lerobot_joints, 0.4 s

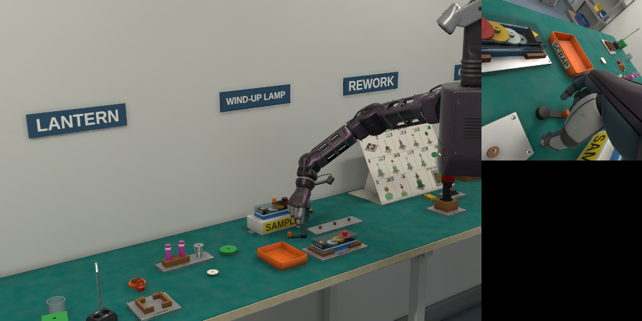R joints 72 45 -114 57 -32 45 84, 517 -254 48, 0 0 -100, 27 96 0, 38, tips 13 4 105, 13 73 105, 5 37 62, -8 34 55, -18 33 50. Torso joints 753. Base. Camera 288 1548 737, 23 -94 -25, -97 -23 -3
{"j1.pos": 72.1, "j2.pos": 45.4, "j3.pos": -113.6, "j4.pos": 57.5, "j5.pos": -31.9, "j6.pos": 45.2, "j7.pos": 84.2, "grip.pos": 48, "thumb_x.pos": 12.8, "thumb_y.pos": 4.1, "thumb_z.pos": 104.6, "index_x.pos": 13.0, "index_y.pos": 73.3, "index_z.pos": 105.0, "middle_x.pos": 5.3, "middle_y.pos": 36.8, "middle_z.pos": 62.5, "ring_x.pos": -8.3, "ring_y.pos": 33.5, "ring_z.pos": 55.5, "little_x.pos": -18.0, "little_y.pos": 33.0, "little_z.pos": 50.0, "t1.pos": 753.3, "forward.pos": 0.0, "left.pos": 0.0, "turn_left.pos": 0.0}

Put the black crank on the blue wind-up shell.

{"j1.pos": 71.1, "j2.pos": 44.5, "j3.pos": -113.5, "j4.pos": 57.7, "j5.pos": -32.0, "j6.pos": 44.1, "j7.pos": 84.0, "grip.pos": 33, "thumb_x.pos": 12.7, "thumb_y.pos": 12.8, "thumb_z.pos": 104.7, "index_x.pos": 13.0, "index_y.pos": 62.9, "index_z.pos": 105.2, "middle_x.pos": 5.5, "middle_y.pos": 36.6, "middle_z.pos": 62.9, "ring_x.pos": -8.3, "ring_y.pos": 33.4, "ring_z.pos": 55.4, "little_x.pos": -17.8, "little_y.pos": 33.1, "little_z.pos": 50.1, "t1.pos": 753.4, "forward.pos": -0.1, "left.pos": 0.0, "turn_left.pos": 0.0}
